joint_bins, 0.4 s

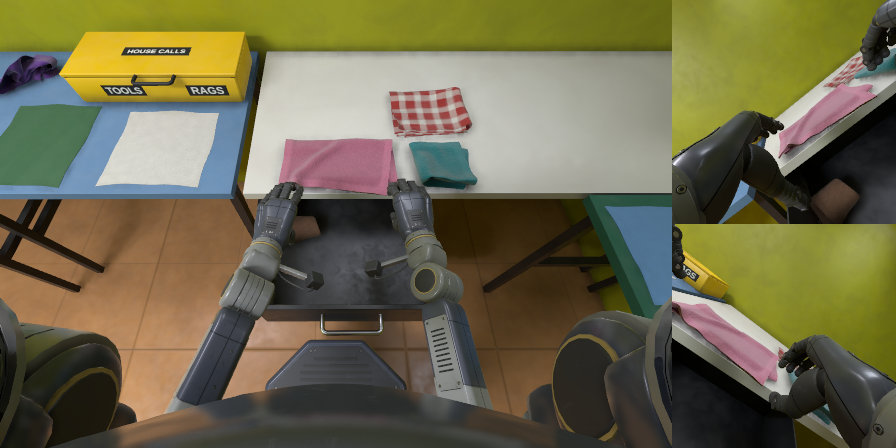R joints 16 -24 -18 105 34 -7 -41, 463 -133 847, 63 7 -77, 77 8 64, 38, tips 15 21 124, 21 74 125, 4 75 125, -12 75 122, -27 77 109. L joints -7 -25 -11 110 -33 -16 29, 431 92 853, 56 -10 -82, -81 14 -57, 96, tips 15 12 123, 21 -104 125, 4 -106 125, -13 -107 122, -27 -101 104. Torso joints 602. Base. Head 0 62. Camera 95 0 1444, 47 0 -88, 0 -100 0

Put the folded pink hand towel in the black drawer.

223 143 45 102 80 117 154 107 128 128 128 128 128 128 128 128 128 128 128 128 128 128 128 126 128 130 128 130 128 126 255 128 128 128 128 128 128 128 128 128 128 128 128 128 128 128 128 128 128 128 128 128
